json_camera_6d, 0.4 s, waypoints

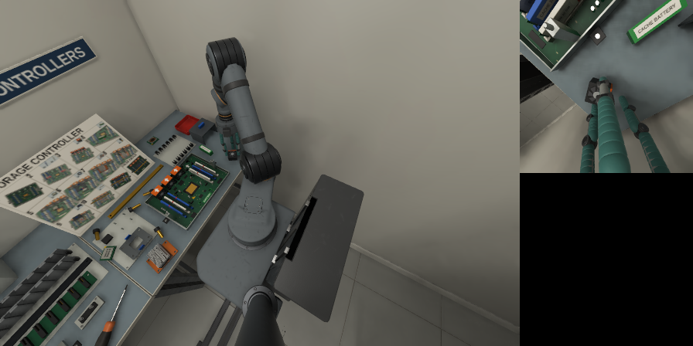R -144 -117 912, 1 64 76, -89 -34 30, 54. Base. Camera 751, 0 -51 -86
{"arm": {"position": [-0.144, -0.117, 0.912], "rotation": [-0.454, 0.684, -0.571, -0.891, -0.342, 0.299], "gripper": 0.054}, "base": [0.000, 0.000, 0.000]}

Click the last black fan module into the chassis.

{"arm": {"position": [-0.148, -0.136, 0.889], "rotation": [-0.645, 0.687, -0.334, -0.744, -0.465, 0.479], "gripper": 0.047}, "base": [0.000, 0.000, 0.000]}
